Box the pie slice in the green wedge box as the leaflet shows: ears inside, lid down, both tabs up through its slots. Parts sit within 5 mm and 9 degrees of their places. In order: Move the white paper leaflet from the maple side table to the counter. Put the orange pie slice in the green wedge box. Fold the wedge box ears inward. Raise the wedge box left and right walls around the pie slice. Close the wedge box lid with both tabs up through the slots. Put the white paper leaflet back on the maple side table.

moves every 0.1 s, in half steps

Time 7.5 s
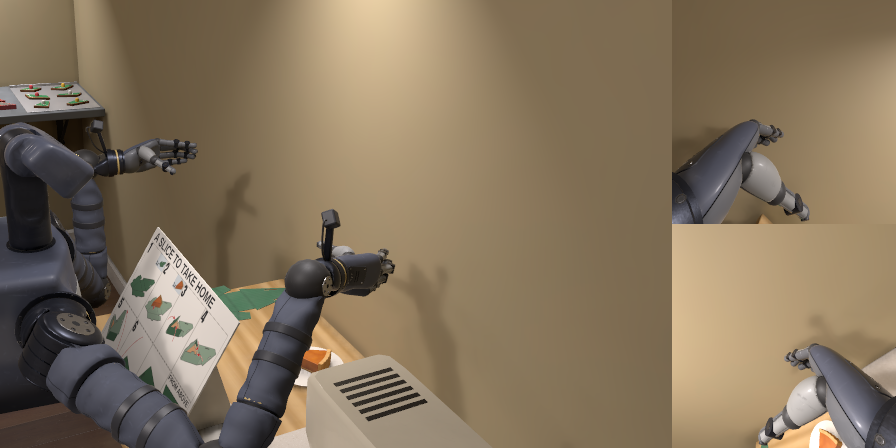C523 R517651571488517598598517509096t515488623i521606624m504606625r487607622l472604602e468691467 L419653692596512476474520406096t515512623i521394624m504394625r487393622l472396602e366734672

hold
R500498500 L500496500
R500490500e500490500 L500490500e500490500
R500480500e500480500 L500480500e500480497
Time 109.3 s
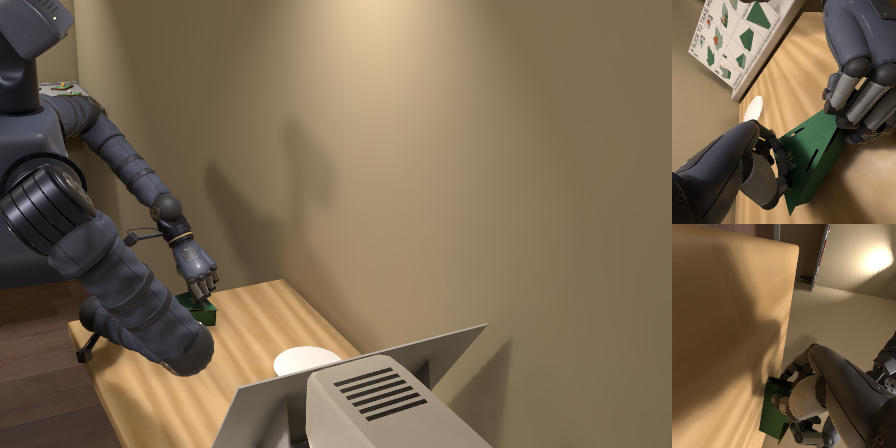C523 R416726629573550546448499585009t515531624i515566625m507543572r490540564l479539558e447681530 L436721642521597512447500585000t517461605i520449607m507456568r490459561l478460555e361632696

Ri500496499l500500498
Rm500500498r500501498l500501498
L494504499
Rt500505499i500495499m500501498
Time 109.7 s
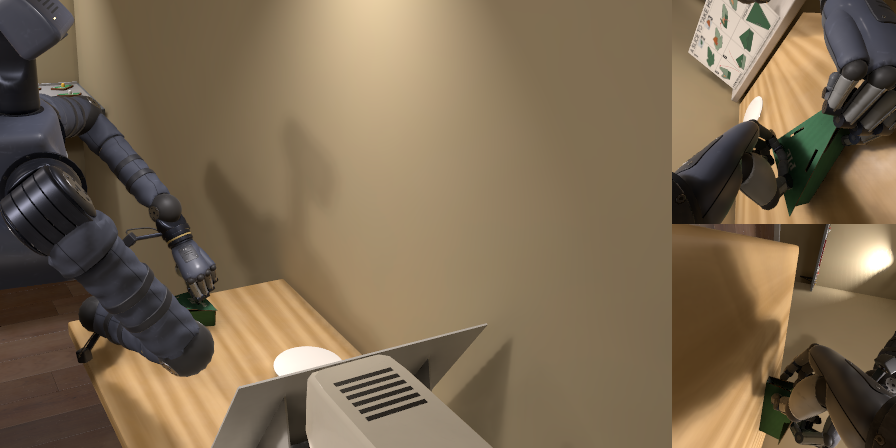C523 R415726629573550546448499585009t515531624i515566625m507543569r490541561l479540555e447681530 L436721642521597512447501585000t517461605i520449607m507456568r490459561l478460555e360632696

Rr500500499l500500499 L496506499
hold
L496506499
Ri501496499
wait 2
Rt501506499i501494499m500500499r499501499l500500499
Rt501507499m500500498 L498504500
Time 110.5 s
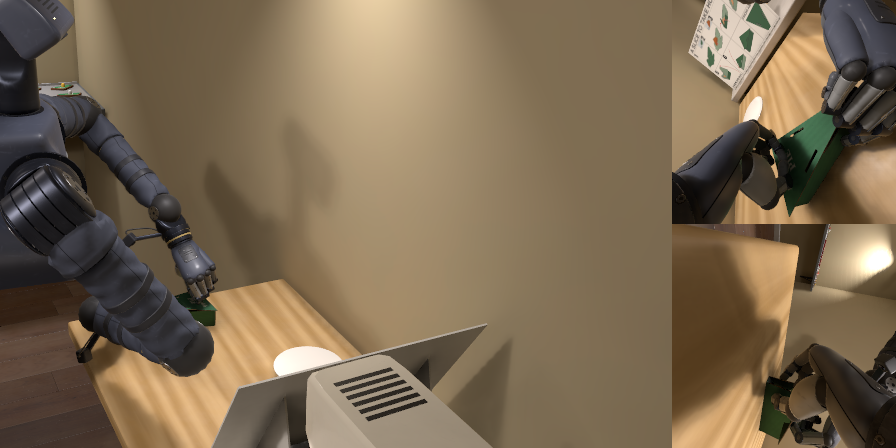C523 R415726629573550546448499585009t515531624i516566625m507544567r490542560l478540554e447681530 L435721642521597512447501585000t517461605i520449606m507456568r490459561l478460555e360632696

Rr500501498 L498502500
hold
Ri500494498r500500499l500501499
Rt500504499i500495499 L498502500
Ri500496499r500500501l501500500 L496502499
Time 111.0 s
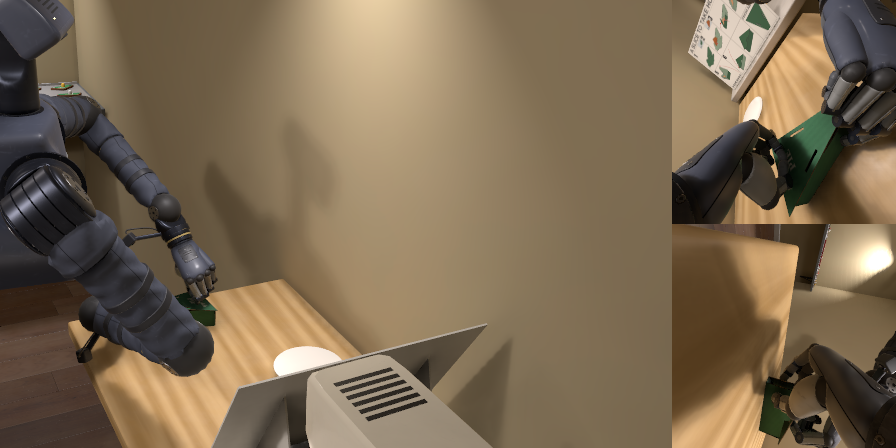C523 R415726629573550546447499585007t515532625i515565625m507544566r490542558l478541553e447681530 L435721641521597512447500585000t517461605i520449607m507456568r490459561l478460555e360632696

Rm500500501l501499501
Rt501505499i501495499 L496504499
Rt500504499
Rt500505499
Rt500506498i500494498r500500499 L498506500
Rm500500499l500501499
hold
Ri501494499
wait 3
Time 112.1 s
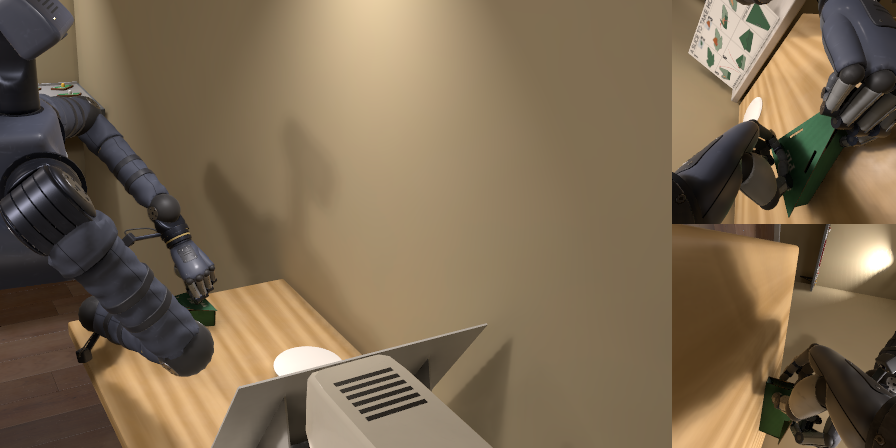C523 R415726629573550546448499585007t515532624i515565625m507544566r490542559l479541553e447681530 L435721641521597512447501585000t517461605i520449606m507456568r490459561l478460555e360632696

R502500498 L498504502
L500502502
R502500498 Li500500501
R502500498m500500499 L502502502
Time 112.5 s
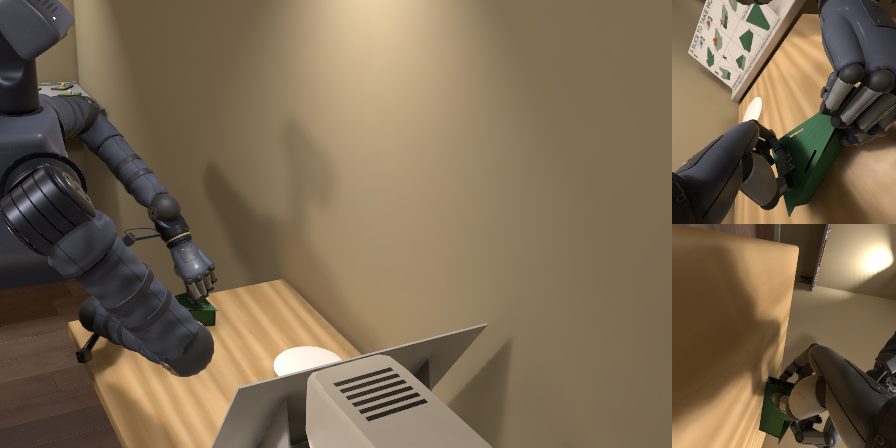C523 R416726629573550546447499585007t515532624i515565625m507544566r490542559l479541553e447681530 L435721641521597512447501585000t517461605i520449607m507456568r490459561l478460555e360632696

R502500498
R502500498
Rt500502500i500497499m499500501 L498502500i500501499
Rm499500502r500500501l500499501 L498504500
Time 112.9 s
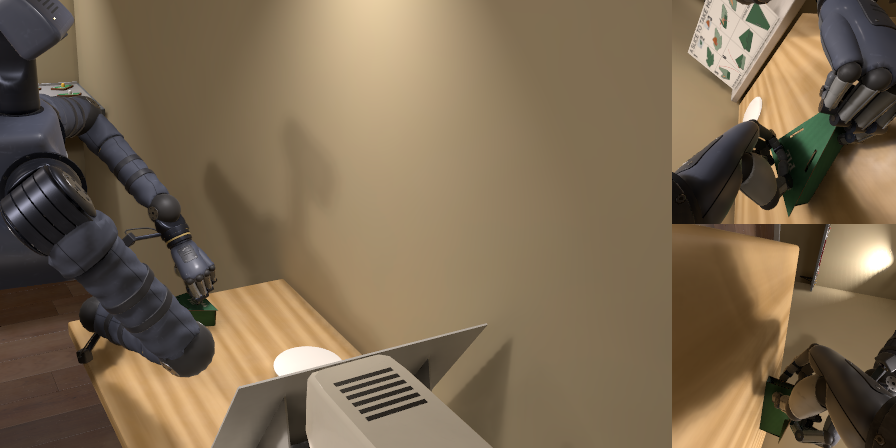C523 R416726628573550546447499585006t515533624i515565625m506544565r490542559l479541553e447681530 L435721641521597512447500585000t517461605i520449607m507456568r490459561l478460555e360632696

Rr500499501 L498504500
R500500502m500500502 L498504500i500501500
hold
hold
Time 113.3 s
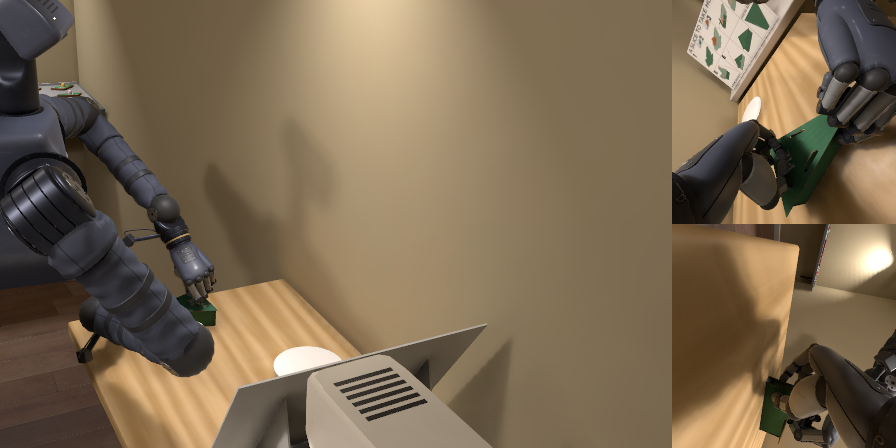C523 R416726629573550546448499585007t515532624i515564625m506544567r490541560l478540554e447681530 L435722641520597512447500585000t517461605i520449607m507456568r490459561l478460555e360632696

hold
L500502500
L500504500
L500506500
L498506500
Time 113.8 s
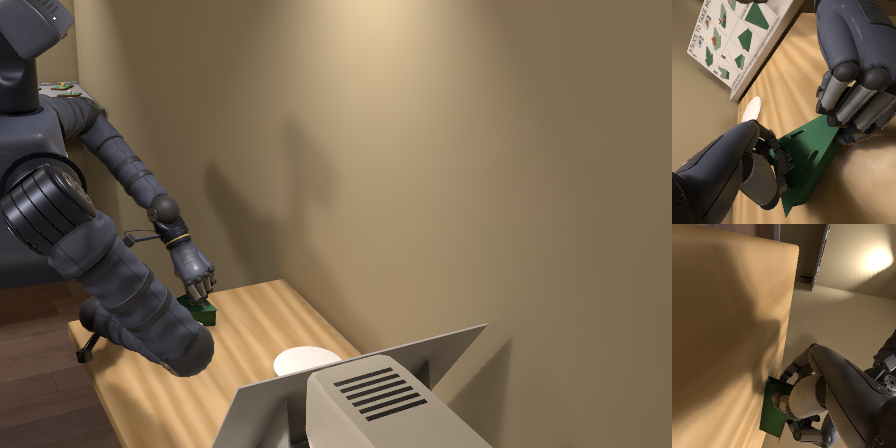C523 R416726629573550546448499585007t515532624i515564625m506544568r490541560l478540554e447681530 L435722641521597512447500585000t517461605i520449607m507456568r490459561l478460555e360632696

L498506500
Rm500500501r500500501l501500501 L498506500
hold
Lm500500501r500500501
Rm500500501r500500501l500500501 Lt500499500l501500501
Ri500498500 L498506500i500500501
Rt500502500 Lt500498500
Rt500501500i500499500 Lt501498499
Rt500499500i500501500m500500499r500500499l500500499 Lt502490495i502507496
Rt500498500i500502500 Lt503482489i503514490m500500499r500500498l500500499
Rt500496500i500504500 Lt504479485i505518486m500500497r500500497l500500498
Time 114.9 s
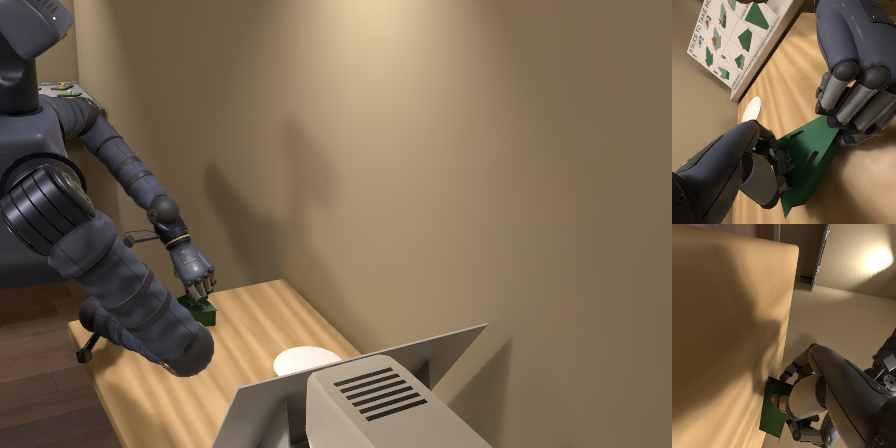C523 R416726629573550546448499585008t515531625i515566625m506544568r490541561l478540555e447681530 L435722641521597512447501585000t517459605i519449606m507456569r490459561l479460556e360632696

Rt500495500i500505500
Rt500486500i500512500m500500502r500500502l500500502 Lt504479485i505519486m500500497r500499497l501499498
Rt500482500i500516500m500499503 Lm500500497l501499498
Ri500511500m500500505 Lr500499498l500499498
